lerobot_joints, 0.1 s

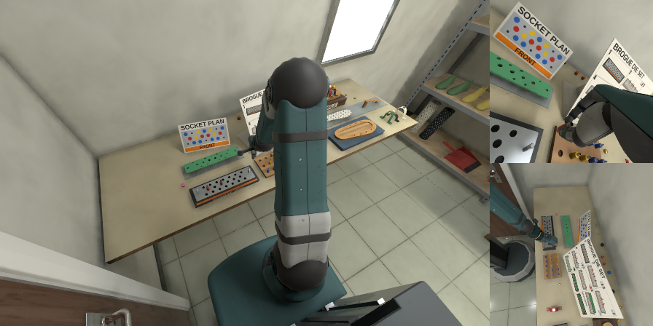R joints 16 31 124 -14 0, 553 -123 917, 2 -1 -100, 96 -27 3, 1, tips 15 35 124, 16 57 125, 6 44 67. Torso joints 676. Base. Head -23 52. Camera 10 144 1621, 57 -24 -79, -38 -92 0
{"j1.pos": 15.7, "j2.pos": 31.5, "j3.pos": 124.2, "j4.pos": -14.2, "j5.pos": -0.2, "grip.pos": 1, "thumb_x.pos": 15.5, "thumb_y.pos": 34.5, "thumb_z.pos": 123.9, "index_x.pos": 16.3, "index_y.pos": 56.7, "index_z.pos": 124.8, "middle_x.pos": 6.4, "middle_y.pos": 44.3, "middle_z.pos": 67.5, "t1.pos": 676.4, "forward.pos": 0.0, "left.pos": 0.0, "turn_left.pos": 0.0, "pan.pos": -22.6, "tilt.pos": 52.0}

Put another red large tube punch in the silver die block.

{"j1.pos": 9.4, "j2.pos": 29.2, "j3.pos": 129.2, "j4.pos": -16.8, "j5.pos": 0.1, "grip.pos": 0, "thumb_x.pos": 16.3, "thumb_y.pos": 40.9, "thumb_z.pos": 121.9, "index_x.pos": 17.0, "index_y.pos": 51.7, "index_z.pos": 123.2, "middle_x.pos": 6.4, "middle_y.pos": 44.3, "middle_z.pos": 64.5, "t1.pos": 676.4, "forward.pos": -0.1, "left.pos": 0.0, "turn_left.pos": 0.0, "pan.pos": -22.5, "tilt.pos": 52.0}
